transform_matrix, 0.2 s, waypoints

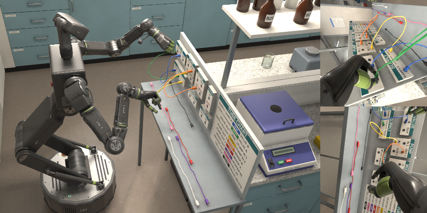R 454 -265 146, 49 -63 -60, 79 61 0, 11, tips 15 28 125, 16 65 125, 6 44 74, -10 40 66, -22 39 60. L 655 113 257, 77 4 -63, -4 100 0, 2, tips 14 -34 125, 17 -57 126, 6 -45 63, -10 -43 56, -22 -42 51. Base. Camera -15 -1573 1373, 26 71 -66, 96 -29 7
right matrix: -0.365 0.790 0.494 0.454 0.474 0.614 -0.632 -0.265 -0.802 0.004 -0.598 0.146; gripper: 0.011; thumb: 0.015 0.028 0.125; index: 0.016 0.065 0.125; middle: 0.006 0.044 0.074; ring: -0.010 0.040 0.066; little: -0.022 0.039 0.060
left matrix: -0.632 -0.045 0.774 0.655 -0.027 0.999 0.035 0.113 -0.774 0.001 -0.633 0.257; gripper: 0.002; thumb: 0.014 -0.034 0.125; index: 0.017 -0.057 0.126; middle: 0.006 -0.045 0.063; ring: -0.010 -0.043 0.056; little: -0.022 -0.042 0.051
base: 0.000 0.000 0.000

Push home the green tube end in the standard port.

right matrix: -0.365 0.790 0.493 0.454 0.474 0.614 -0.631 -0.265 -0.801 0.004 -0.598 0.146; index: 0.015 0.066 0.125; ring: -0.010 0.040 0.065; little: -0.021 0.039 0.059
left matrix: -0.618 -0.030 0.786 0.657 -0.014 1.000 0.028 0.114 -0.786 0.006 -0.618 0.256; gripper: 0.000; thumb: 0.017 -0.048 0.120; index: 0.019 -0.041 0.120
